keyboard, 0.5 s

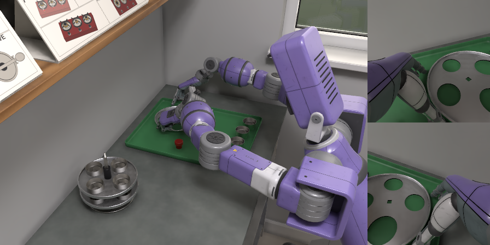R -1 928 1489, -11 94 -32, -93 1 36, 70, tips 15 -12 123, 15 103 125, 7 43 74, -10 40 66. L -53 929 1314, 8 94 33, 98 -1 -19, 72, tips 15 12 123, 15 -106 124, 6 -44 74, -10 -40 66. Base. Camera 952, 0 57 82, 100 0 0

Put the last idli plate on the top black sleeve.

R> a4 f8 s14 z2 L> d5 f8 w14 x1
